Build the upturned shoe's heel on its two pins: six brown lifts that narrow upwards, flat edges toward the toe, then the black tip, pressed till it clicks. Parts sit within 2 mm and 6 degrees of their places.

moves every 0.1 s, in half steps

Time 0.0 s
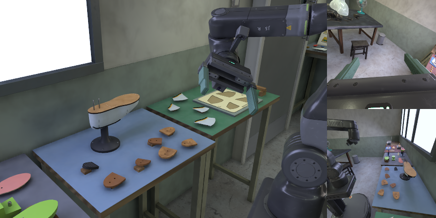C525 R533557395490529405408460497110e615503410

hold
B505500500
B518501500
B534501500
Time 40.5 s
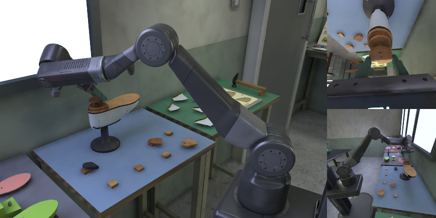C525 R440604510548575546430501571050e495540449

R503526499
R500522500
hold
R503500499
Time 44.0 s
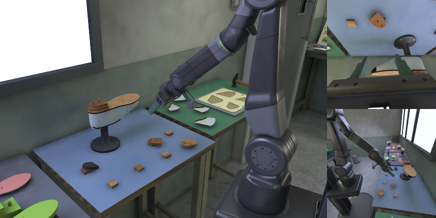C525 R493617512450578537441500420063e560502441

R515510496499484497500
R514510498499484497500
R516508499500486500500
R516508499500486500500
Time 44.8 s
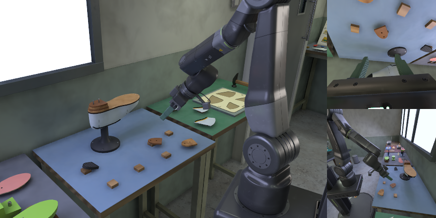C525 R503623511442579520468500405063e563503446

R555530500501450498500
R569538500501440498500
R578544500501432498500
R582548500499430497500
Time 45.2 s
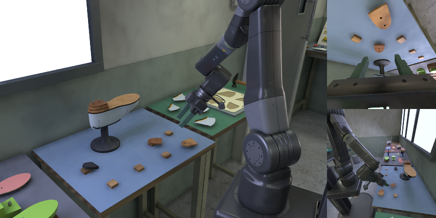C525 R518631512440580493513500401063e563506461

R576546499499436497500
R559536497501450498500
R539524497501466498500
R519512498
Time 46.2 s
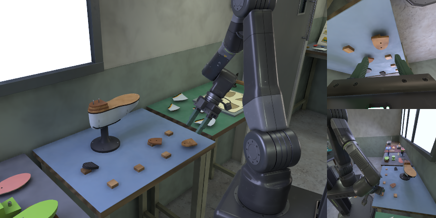C525 R529639512446580474544500410063e563512477

R497500496
hold
hold
hold
R495512496
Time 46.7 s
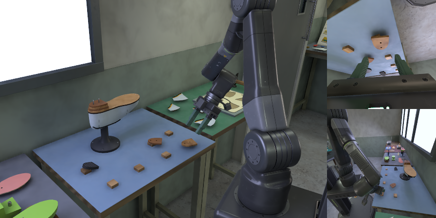C525 R529639512446580474544500410063e562512477

R490528493
R486542491
R486550491
R490544493
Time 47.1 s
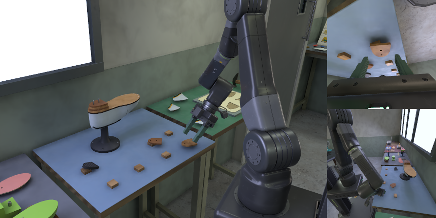C525 R526649510447580473544500410063e559516483

R494532495
R497518496
R499508497
hold
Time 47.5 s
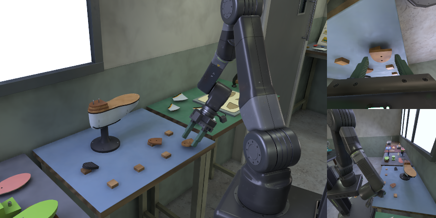C525 R526652510447580473544500410063e558519487

hold
R501500498502500501481
hold
hold
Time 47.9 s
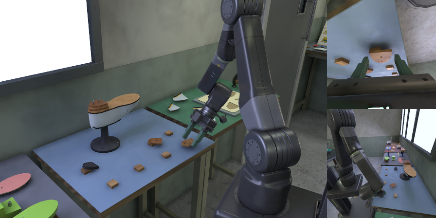C525 R526652510446580474544501410062e558519488

hold
hold
hold
R499498497500500500497
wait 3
R490476497
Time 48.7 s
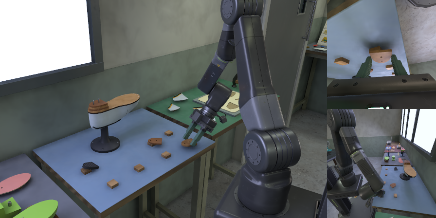C525 R526652510446580474544500410047e558519488

R477450498500498500500
R457430497500494500500
R438422495500490500500
R426420493500490500500
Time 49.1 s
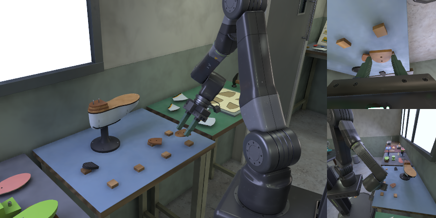C525 R519641510447580472547500412047e556513476

R421422493500490500500
R416426495500490500500
R413430496500490500500
R411434495499490502500
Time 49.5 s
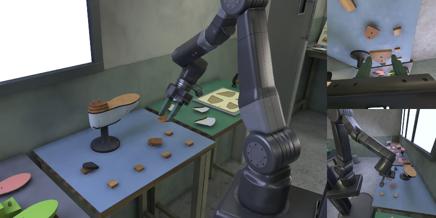C525 R501625509450581468553500415047e553509466

R411438495499490502500
R409440496499490502500
R405444494499490502500
R403448493502490501500
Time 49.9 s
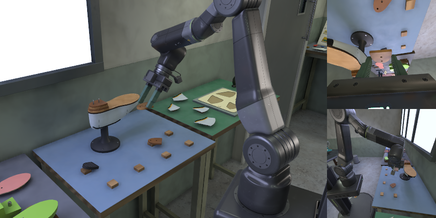C525 R478610508453580464561500420047e547510463

R402450495502490501490
R401456494499490502500
R398462495499490502500
R396472494499490502500
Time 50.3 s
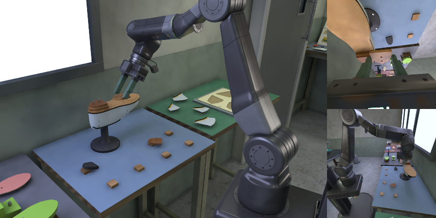C525 R459601507456580461566500425046e537514465

R401482494499490502500
R420494495499492502500
R444500495
R472500498502498501500
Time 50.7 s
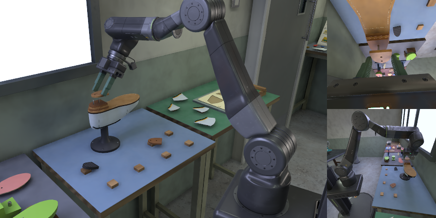C525 R438599506458580457571500430046e526521468

R492498498
hold
R503498499
hold
hold
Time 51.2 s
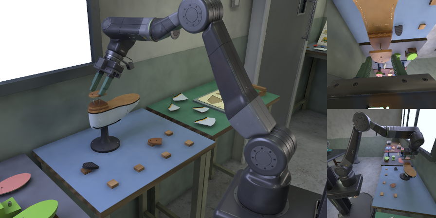C525 R437599506458580458571500430046e525521468

R503498499
R504498500
hold
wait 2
R501510498
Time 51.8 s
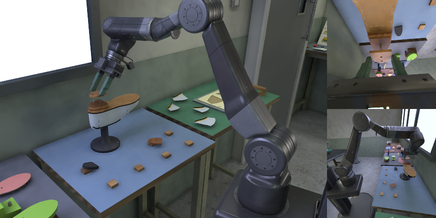C525 R437599507458580458571500430046e525521468

R501520498499502502500
R501522498
R503516499500500500500
R503516499
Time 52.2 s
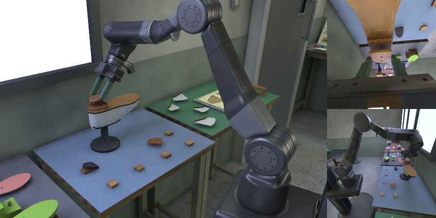C525 R437603507457580458571500429046e524522469

R503518499
R501520498
R501518498
R501508498
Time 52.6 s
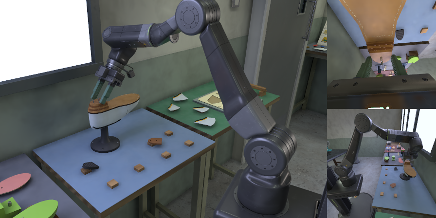C525 R437607507458580458571500430046e523523470

R503500499
hold
hold
R501500498500500500514
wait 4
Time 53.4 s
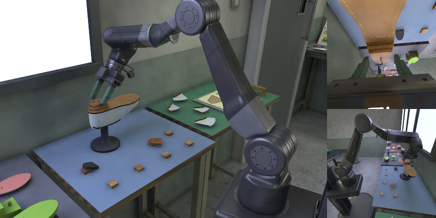C525 R437607507458580458571500429060e523523470

hold
R507488503500504500500
R519470511500512500500
R532462516503528499500
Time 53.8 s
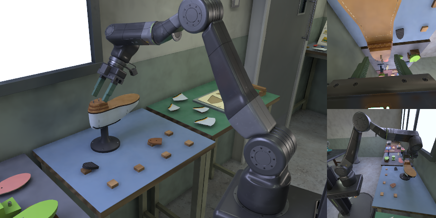C525 R439605508456580459568500427060e525522469

R546468515504548495500
R556482513503560493500
R562496510504564491500
R564510506504566491503
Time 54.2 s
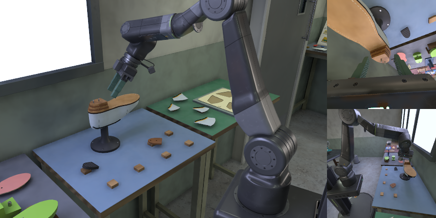C525 R452601511447584485527500404060e538512459

R561520503503566490500
R562528501500566491506
R560532500499566493500
R559534497500566496508
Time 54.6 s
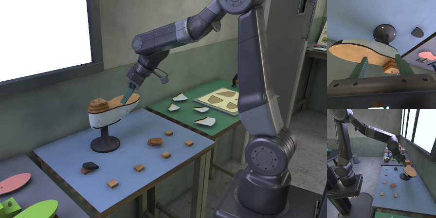C525 R465607512451587511477500403069e547506450

R556540498501566498500
R550540497502562501503
R543536498502556501500
R538532500503550504500
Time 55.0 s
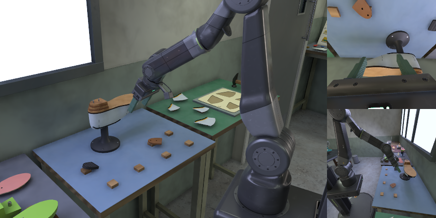C525 R474615512459586530442501419072e549505445

R533532500503546504500
R531530500505542504500
R527528500505540504500
R528530498505542504500
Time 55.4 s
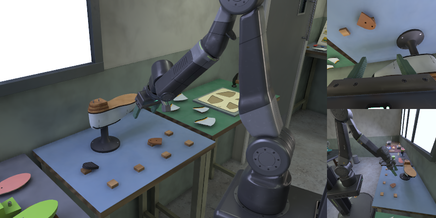C525 R482623511471584545417501445072e547506446

R529534500506544505500
R529536500509546504500
R531542500509552504500
R533550500509558504500
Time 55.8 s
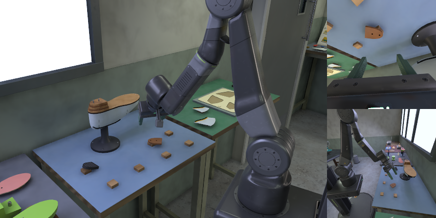C525 R487630511485581557404501473072e540509450

R529546500508554502500
R521536499506542501500
R512520497504526502500
R507508499
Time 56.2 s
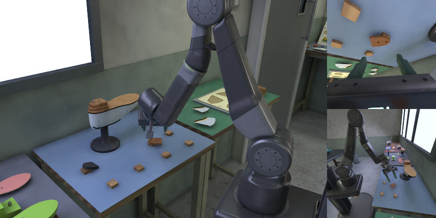C525 R492639511503578563400500505072e529514452

hold
hold
R500500500
R501512503
R501528507498500499500
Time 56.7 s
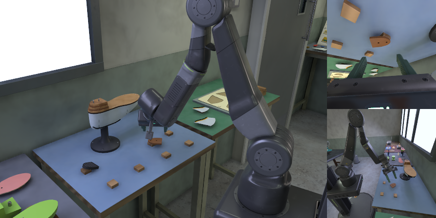C525 R492640512503578562400500505072e527515453

R501542512
R501548516
R503542512
R502532505
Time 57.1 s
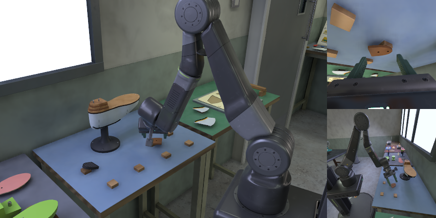C525 R492649514504579562400501505072e521520460

R502518501
R500508500
R501502498
hold
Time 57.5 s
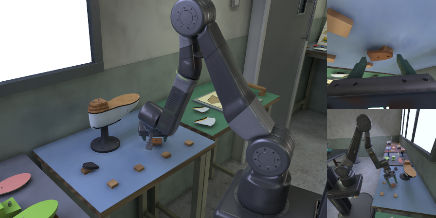C525 R492652515504579562400500505072e519522462

hold
R502498501500500500481
hold
hold
hold
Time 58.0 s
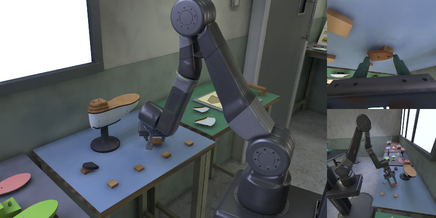C525 R492652515504579562400501505056e519522462

R501500498
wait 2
R497476496500498500500
R490448493500492500500
R478420490499482502500
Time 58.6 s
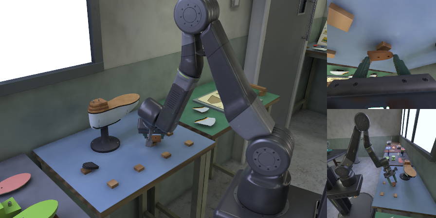C525 R491647514502579562400501503056e522519459

R464406487500472500500
R454402485500468500500
R446404483500466500500
R442406483500466500500
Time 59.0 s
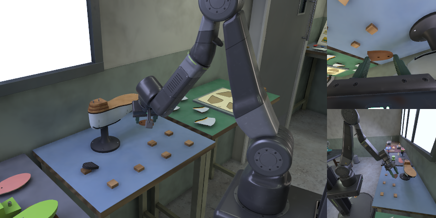C525 R481627511488579560402500480056e537509448

R434410484500466500500
R427416485500466500500
R422422487503466499500
R415430488503466499500
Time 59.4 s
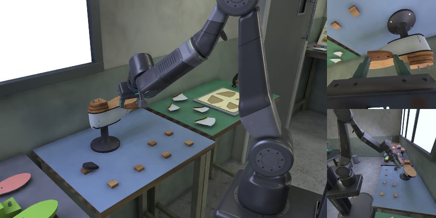C525 R468610508475579556409500459056e544506442

R409438492500466500500
R402456497500468500500
R401472503500468500500
R420488506500474500500
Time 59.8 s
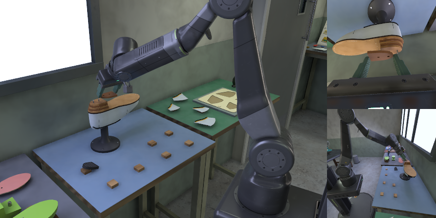C525 R447599507462579549422501438056e538508442

R444498506502482501500
R472500502502490501500
hold
hold
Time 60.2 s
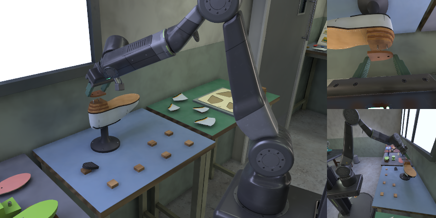C525 R436598508457579544430501429056e534510444

hold
R502510501
R504522502
R504522502
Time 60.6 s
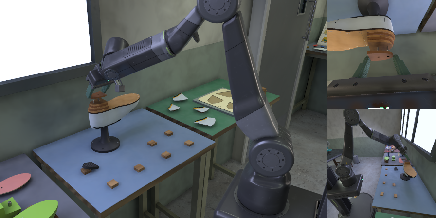C525 R436601508457578544429501429056e533511444

R503518499
R503516499
R503516499
R503510499
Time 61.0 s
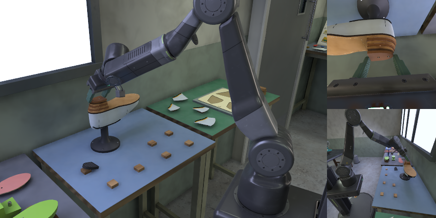C525 R436604508457578544430501429056e531512445

hold
hold
R503500499498500499513
hold
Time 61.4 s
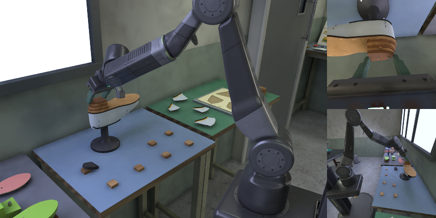C525 R436605508457579544430501429056e531512445

hold
hold
hold
hold
R508488493500504500500
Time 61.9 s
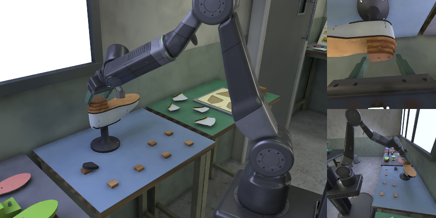C525 R436606508457579544429501429069e530512445

R516472481498510499500
R521476461496526500500
R521504443490548497500
R514536438487562494496
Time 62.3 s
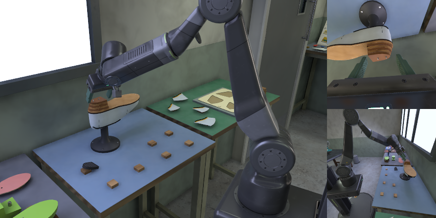C525 R440603500467581548417499445069e532510441

R508556442487566496500
R503568448487568498490
R501572452487568500500
R498572453486568502488
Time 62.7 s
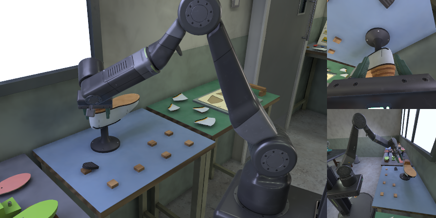C525 R441617489494587550400498493059e518518437

R498572453485566504500
R497572452486566506500
R497570452488566507500
R497560456489558508500
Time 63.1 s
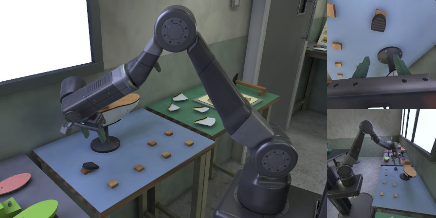C525 R440631480512591540407496536057e505527435

R497544465492544507500
R501524476496526505500
hold
R503500499499502502500
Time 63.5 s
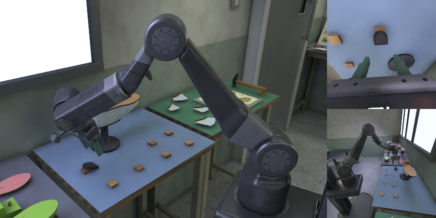C525 R439640473518593532421495561057e500531434

hold
hold
hold
R500512500
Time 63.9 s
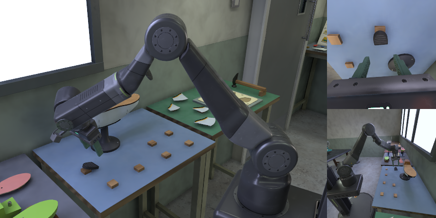C525 R439640473518593532421494561057e501531435

R498530499
R498546499
R496550498
R496544498500500500500
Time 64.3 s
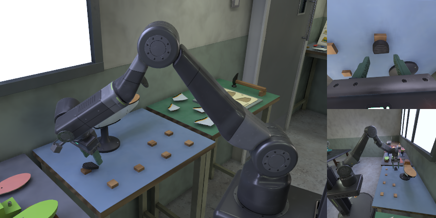C525 R438650472518593532421495561057e496536435

R497530496
R499518497
R499508497
hold
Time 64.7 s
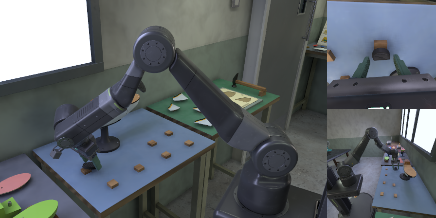C525 R437654472518593532421494561057e494539434

hold
R504498502500500500480
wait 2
R502500501
hold
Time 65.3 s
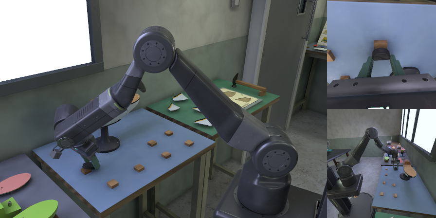C525 R437654472518593532421495561041e493539434

hold
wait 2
R505478504501500498500
R509452509502502496500
R515424514505504494500
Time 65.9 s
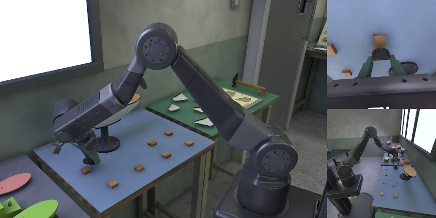C525 R438647473520592532422495562041e495537435

R520408518509504491500
R520400523512504488500
R520400527512504488500
R518402531512506488500
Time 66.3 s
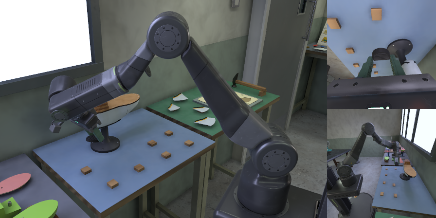C525 R442626478528588539423496564041e502530435

R518402535513506486500
R518404542511506486500
R515408552511506487490
R510418562511504487500
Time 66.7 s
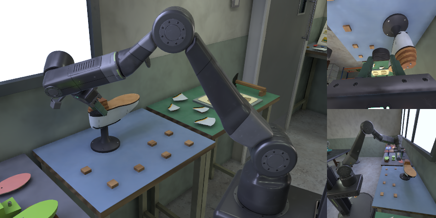C525 R445606488538581545426498567041e505527438

R504430571511504486500
R494452581513504486500
R483476585512504488500
R481496571509504491500
